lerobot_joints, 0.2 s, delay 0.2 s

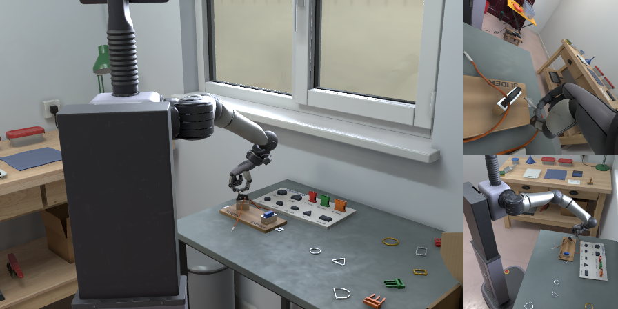R joints 86 2 -54 60 -91 92 34, 468 -292 54, -15 2 -99, 8 100 0, 0, tips 15 32 91, 16 43 92, 5 38 53, -8 37 47. Torso joints 827. Base. Camera -1234 -214 742, 95 -3 -31, -4 -100 -2
{"j1.pos": 85.6, "j2.pos": 2.1, "j3.pos": -53.7, "j4.pos": 60.3, "j5.pos": -90.8, "j6.pos": 91.9, "j7.pos": 34.1, "grip.pos": 0, "thumb_x.pos": 14.8, "thumb_y.pos": 32.2, "thumb_z.pos": 91.1, "index_x.pos": 15.8, "index_y.pos": 43.3, "index_z.pos": 92.1, "middle_x.pos": 5.4, "middle_y.pos": 38.0, "middle_z.pos": 52.7, "ring_x.pos": -8.5, "ring_y.pos": 36.6, "ring_z.pos": 46.9, "t1.pos": 827.3, "forward.pos": 0.0, "left.pos": 0.0, "turn_left.pos": 0.0}

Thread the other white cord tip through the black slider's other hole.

{"j1.pos": 85.6, "j2.pos": 2.1, "j3.pos": -53.7, "j4.pos": 60.4, "j5.pos": -90.8, "j6.pos": 91.9, "j7.pos": 34.1, "grip.pos": 0, "thumb_x.pos": 16.9, "thumb_y.pos": 45.6, "thumb_z.pos": 82.8, "index_x.pos": 18.9, "index_y.pos": 30.3, "index_z.pos": 82.9, "middle_x.pos": 5.4, "middle_y.pos": 38.0, "middle_z.pos": 52.9, "ring_x.pos": -8.4, "ring_y.pos": 36.5, "ring_z.pos": 47.0, "t1.pos": 827.3, "forward.pos": 0.0, "left.pos": 0.3, "turn_left.pos": 0.0}
